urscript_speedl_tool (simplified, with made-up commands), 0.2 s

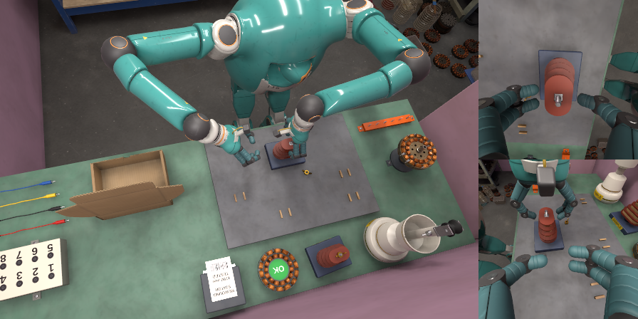R 124 892 361, 76 65 2, 12 -10 -99, 28, tips 0 -23 129, 12 22 130, -12 22 130. L 250 939 401, 1 100 -2, -23 2 97, 53, tips 0 36 134, 12 -35 135, -12 -35 135. Base. Camera 1062, 8 94 34, 100 -8 0

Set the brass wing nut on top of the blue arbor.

right: speedl(in_tool([0.066, 0.026, 0.078, -0.06, -0.43, 0.27]), a=5)
right: rq_move(193)
right: set_thumb([0.000, 0.000, 0.000])
right: set_index([0.000, 0.000, 0.000])
right: set_middle([0.000, 0.000, 0.000])
left: speedl(in_tool([-0.027, -0.002, -0.073, 0.06, 0.12, -0.05]), a=5)
left: rq_move(146)
left: set_thumb([0.000, 0.000, 0.000])
left: set_index([0.000, 0.000, 0.000])
left: set_middle([0.000, 0.000, 0.000])
set_base([0.000, 0.000, 0.00])
